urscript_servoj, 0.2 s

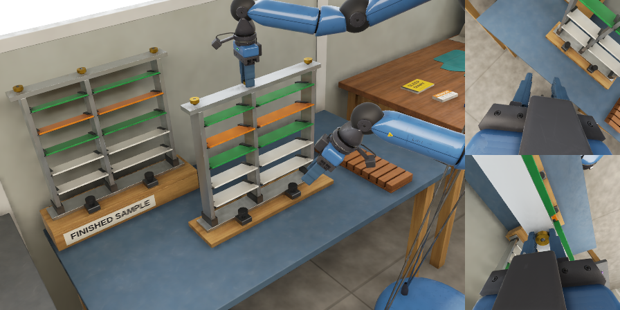R joints -18 58 44 0 -102 153, 696 -21 490, 0 0 -100, -70 71 0, 28. L joints 3 -24 129 0 -69 -2, 414 231 362, 59 3 -81, 2 -100 -2, 42. Torso joints 839. Base. Camera 117 1239 1074, 39 -76 -52, -90 -42 -7
servoj([-0.3066, 1.0170, 0.7647, -0.0006, -1.7824, 2.6719]) # right
rq_move(179) # right
servoj([0.0448, -0.4192, 2.2501, -0.0029, -1.1997, -0.0284]) # left
rq_move(142) # left
set_torso([0.839])
set_base([0.000, 0.000, 0.0000])

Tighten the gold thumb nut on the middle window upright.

servoj([-0.3063, 1.0180, 0.7647, -0.0005, -1.7834, 2.5409]) # right
rq_move(139) # right
servoj([0.0458, -0.4194, 2.2499, -0.0021, -1.1993, -0.0294]) # left
